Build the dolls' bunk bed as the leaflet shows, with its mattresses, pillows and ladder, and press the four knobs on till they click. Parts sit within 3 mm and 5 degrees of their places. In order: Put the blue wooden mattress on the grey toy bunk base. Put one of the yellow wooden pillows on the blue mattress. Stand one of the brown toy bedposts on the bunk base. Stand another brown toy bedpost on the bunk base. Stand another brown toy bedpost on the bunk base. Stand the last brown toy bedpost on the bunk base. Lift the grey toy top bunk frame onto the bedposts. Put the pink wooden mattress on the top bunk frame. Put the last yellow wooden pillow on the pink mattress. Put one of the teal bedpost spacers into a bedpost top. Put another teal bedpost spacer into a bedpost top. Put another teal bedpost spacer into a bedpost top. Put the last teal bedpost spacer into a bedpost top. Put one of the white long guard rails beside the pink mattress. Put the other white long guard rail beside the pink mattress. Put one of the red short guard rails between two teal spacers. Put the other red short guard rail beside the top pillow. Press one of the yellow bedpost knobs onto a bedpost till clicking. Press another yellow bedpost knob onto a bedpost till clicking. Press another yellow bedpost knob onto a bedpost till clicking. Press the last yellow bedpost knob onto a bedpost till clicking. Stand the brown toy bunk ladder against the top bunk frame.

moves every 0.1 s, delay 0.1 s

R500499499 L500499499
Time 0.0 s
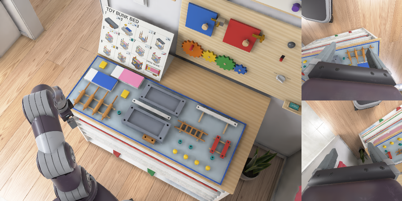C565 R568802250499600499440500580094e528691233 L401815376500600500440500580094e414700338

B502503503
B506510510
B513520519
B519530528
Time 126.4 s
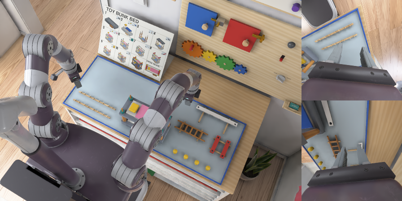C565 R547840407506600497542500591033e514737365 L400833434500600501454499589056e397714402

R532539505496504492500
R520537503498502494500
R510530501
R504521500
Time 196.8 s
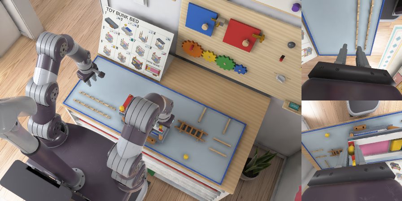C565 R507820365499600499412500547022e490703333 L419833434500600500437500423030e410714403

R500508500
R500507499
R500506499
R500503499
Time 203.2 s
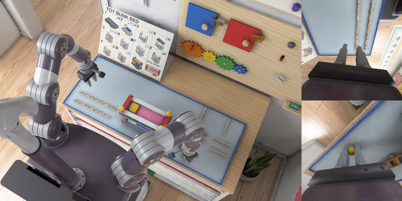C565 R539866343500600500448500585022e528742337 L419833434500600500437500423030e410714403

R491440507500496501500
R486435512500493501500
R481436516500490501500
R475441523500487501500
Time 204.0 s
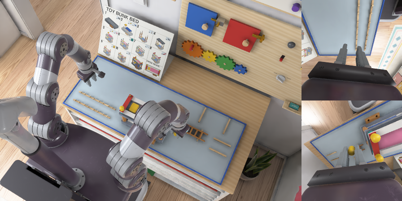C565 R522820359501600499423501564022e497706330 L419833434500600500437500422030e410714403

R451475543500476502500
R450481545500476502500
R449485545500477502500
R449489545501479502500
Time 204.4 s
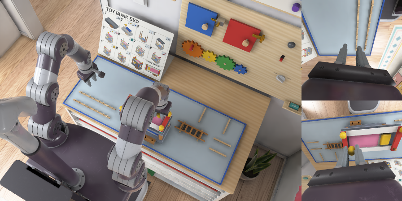C565 R505811376501600498408502538022e486703334 L419833434500600500437500423030e410714403

R448492545501480502500
R449497545501482502500
R451504543501484501500
R459513536501488501500
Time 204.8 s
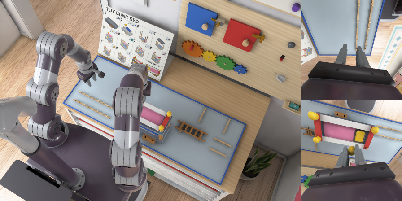C565 R482809398501600498400501508022e479706344 L419833434500600500437500423030e410714403

R469520527501492501500
R481521516501495501500
R491518507
R497511501
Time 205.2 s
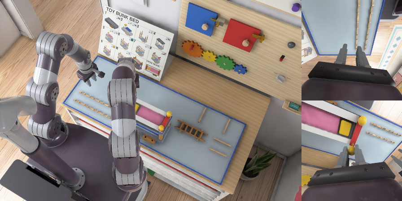C565 R471816408501600498400501497022e473713356 L419834434500600500437500423030e410714403

R500504500501500501500
R500499499
hold
R500499499
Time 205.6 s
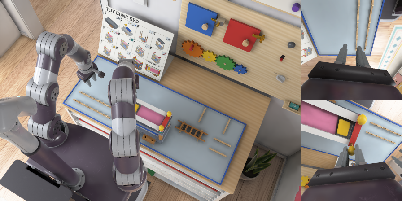C565 R471818408500600499400500497022e473715357 L419833434500600500437500423030e410714403

hold
hold
R501499499
hold
R501499498
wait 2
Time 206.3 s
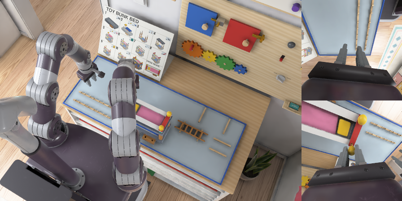C565 R471818408500600499400500497022e473715357 L419834434500600500437500423030e410714403

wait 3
R500505499
R500510499
R500511499501500500500
R500509499
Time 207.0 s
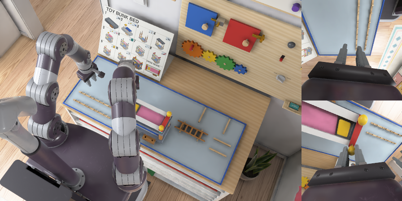C565 R471821408500600499400500497022e473716358 L419834434500600500437500423030e410714403

R500507498
R500505499
hold
hold
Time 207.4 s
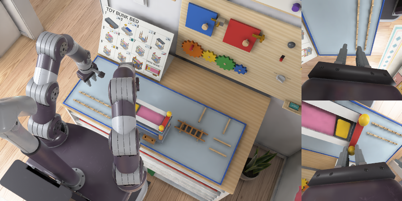C565 R471824408500600499400500497022e473718360 L419834434500600500437500423030e410714403

hold
R501503498
R501506498
R500507499
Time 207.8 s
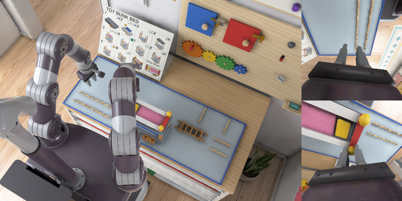C565 R471825408500600499400500497022e473718360 L419834434500600500437500423030e410714403

R500506499
R500508498
R501509498
hold
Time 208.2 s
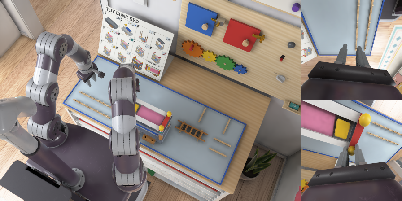C565 R471826408500600500400500497022e473719361 L419833434500600500437500423030e410714403

hold
R500504497
R500500497
R500499498
hold
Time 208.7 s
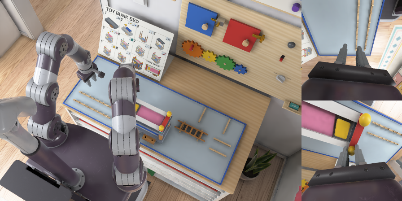C565 R471826408500600500400500497022e473719360 L419834434500600500437500423030e410714403

hold
hold
hold
hold
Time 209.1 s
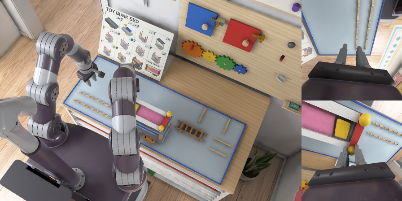C565 R471826408500600500400500497022e473719360 L419833434500600500437500423030e410714403

R501499498500500500511
hold
hold
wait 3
R500486499 L495493499500498500500
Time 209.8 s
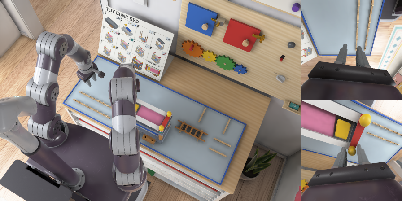C565 R471826408500600499400500497033e473719360 L419834434500600500437500423030e410714403

R502472498 L487488499500496500500
R512460492500503500500 L475491498500492500500
R525459485500507500500 L467498498500489500500
R540472477499512500500 L467504499500489500500
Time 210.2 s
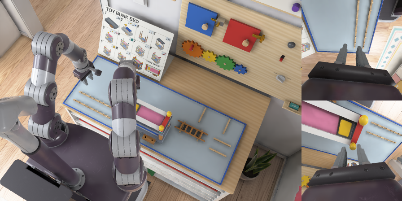C565 R473816407500600500400500498033e474713355 L413831434500600500442500419030e406712402

R552490471499516500500 L471505500500491501500
R557502468499518500500 L479505500500493501500
R558507468500519499500 L486503499500495501500
R558510467499520499500 L493501499
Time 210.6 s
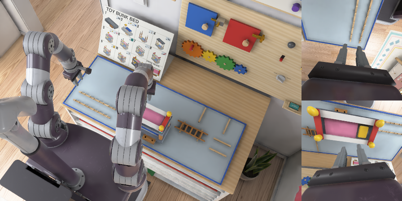C565 R492810396499600500402499519033e483707345 L401833434500600500453500412030e398712404

R558510467499521499500 L497500499
R558510467499522499500
R557510467499522499500
R557512467499521499500
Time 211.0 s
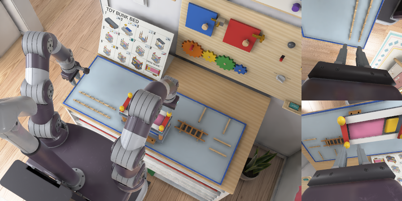C565 R513813384498600500410499544033e494707340 L399833434500600500455500411030e397713404

R556514467499520498500
R554518468499520498500
R551521470500518499500
R541525476500514499500
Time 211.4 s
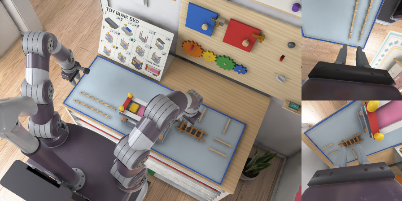C565 R538820369498600499430499571033e506711337 L399833434500600500455500411030e397713404

R530527482499510499500
R517525489499506498500
R507519494
R501510498
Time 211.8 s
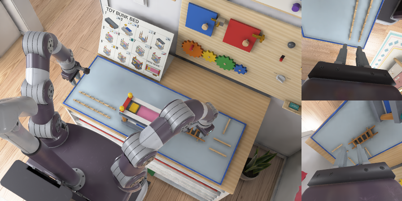C565 R551830362498600499442499581033e518718337 L399833434500600500455500411030e397713404

hold
hold
R500500499
hold
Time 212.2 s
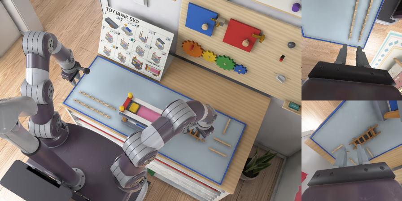C565 R552833361499600499442500581033e519720338 L399833434500600500455500411030e397713404

B497494500
B491485500
L501498497 B484473500
B479463500
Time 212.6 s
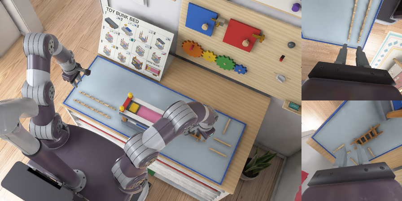C565 R554833358500600498442501581033e520720335 L401834431500600499455499411030e399713401

B474455500
B470449500
B468445500
B467443500
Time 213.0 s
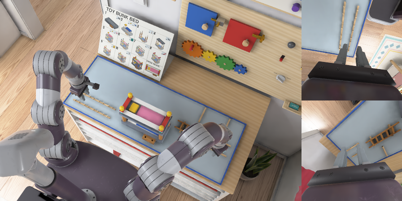C565 R566833338499600499442501581033e531720317 L414833411500600500455500411030e410713383

B467444499
B469447499
B473452500
B477459500
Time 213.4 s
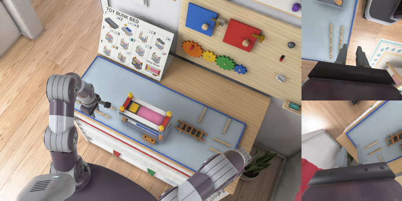C565 R579833317499600499442500581033e545720294 L426833390500600500455500411030e424713360

B482469500
B488480500
B495491500
hold
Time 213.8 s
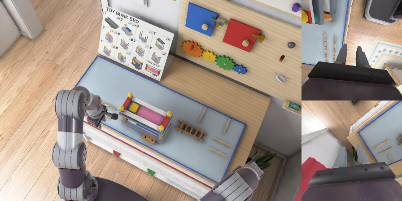C565 R587833303499600499442500581033e553720281 L435833376499600500455500411030e432713347

hold
hold
hold
hold
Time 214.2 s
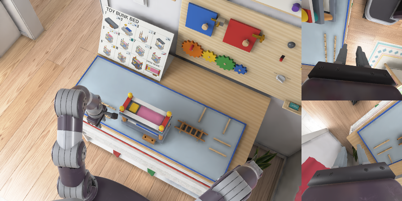C565 R587833304499600499442501581033e554720280 L435833377500600500455499411030e433713346

hold
hold
R493497512501504500500 L493492506500498500500
R485496525502509501500 L486486514500495500500
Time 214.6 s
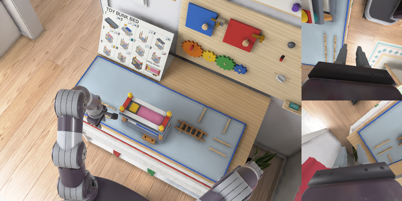C565 R587833304499600499442500582033e554720280 L435833377500600500455499411030e433713346

R476501540505514504500 L474489526500492500500
R470509551507518507500 L466496535500490500500
R467515558507521509500 L466503535501490500500
R467517559506523510503 L472506529501492500500
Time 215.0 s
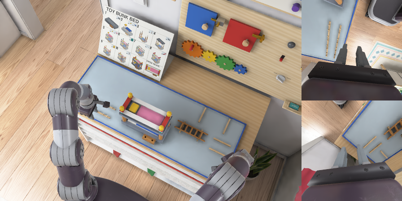C565 R579834319495600505458494591033e551722287 L425829386500600499465499406030e427714348

R467518558505524512500 L481508520501495500500
R466519556503524513516 L488508511501497501500
R466519556501524513500 L494506504
R466520556500524514510
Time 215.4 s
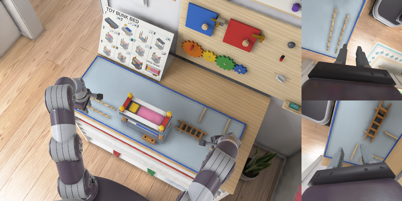C565 R564844347481597513498486599052e549733301 L416833396500600500473500404030e422720354

R467522554498524515500
R469523552497524515500
R474523544496521513500
R478521535497517510500
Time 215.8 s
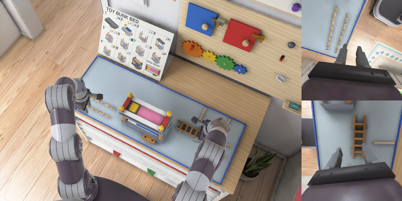C565 R551853369468593517533494594062e546750314 L416834396500600500473500404030e421720354

R486519523498512507500
R492516514500507504500
R497509506501503502500
hold
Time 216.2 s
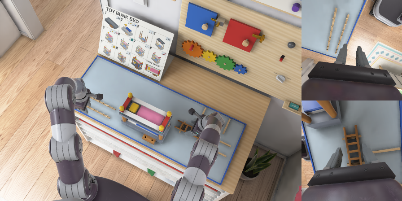C565 R546861378462591518547501588062e544764319 L416834396500600500473500404030e421720354

R501498499
hold
hold
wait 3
L502498499
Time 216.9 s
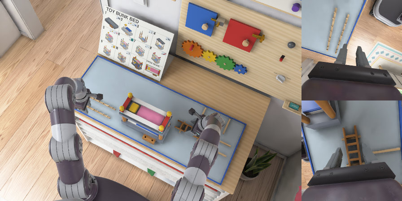C565 R546861379462591519547501588062e544765319 L416834396500600500473500404030e421720354

hold
hold
hold
R499507500
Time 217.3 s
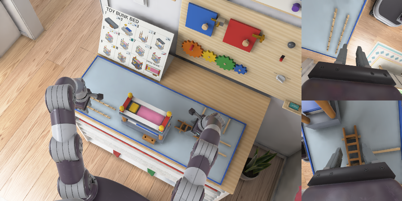C565 R546861379462591519547501588062e544765319 L416833396500600500473500404030e422720354

R499515500
R500516500
R500512500
R500508500
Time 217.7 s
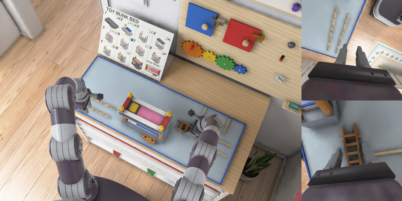C565 R545866379462591519547501588062e544770319 L416833396500600500473500404030e422720354

R500504499 L500499498
hold
hold
R500500498500500500474
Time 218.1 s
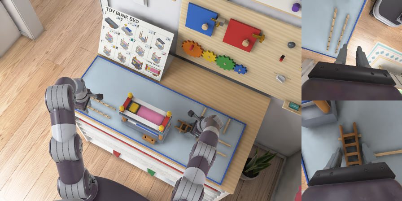C565 R545868379462591519547501588062e544772320 L416833396500600500473500404030e422720354

hold
hold
R500499499
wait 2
R500486499
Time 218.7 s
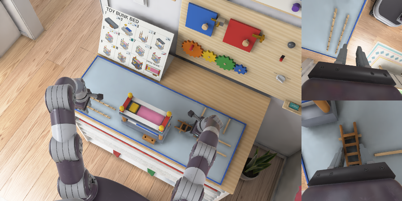C565 R545869379462591519547501588047e544772320 L416833396500600500473500404030e422720354

R499473496501500498500
R496464482504496492500
R492465464507492485500
R488471452509488479500
